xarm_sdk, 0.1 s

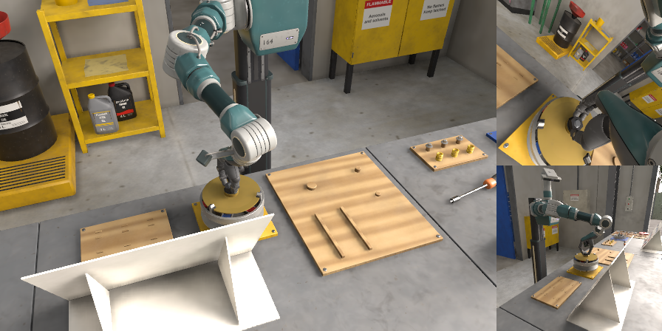R 561 -313 983, -1 -1 -100, -100 -6 1, 20, tips 14 30 124, 23 65 125, 7 66 126, -10 42 56, -22 42 51. Base. Camera 1333 -543 1670, -74 27 -62, 36 93 -3
arm.set_servo_cartesian([561.0, -313.2, 982.6, 179.4, -0.4, -86.6])
arm.set_gripper_position(181)
arm.move_thumb(13.9, 29.8, 123.9)
arm.move_index(23.3, 64.6, 125.5)
arm.move_middle(6.6, 66.0, 125.7)
arm.move_ring(-9.7, 41.8, 56.4)
arm.move_little(-21.7, 41.7, 51.1)
base.move(0.0, 0.0, 0.0)

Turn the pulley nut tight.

arm.set_servo_cartesian([561.4, -314.2, 982.8, 180.0, -0.3, -116.1])
arm.set_gripper_position(49)
arm.move_thumb(20.7, 64.4, 108.0)
arm.move_index(20.8, 45.1, 118.0)
arm.move_middle(5.4, 46.3, 116.8)
arm.move_ring(-10.6, 42.5, 55.6)
arm.move_little(-21.1, 40.9, 51.8)
base.move(0.1, 0.0, 0.0)
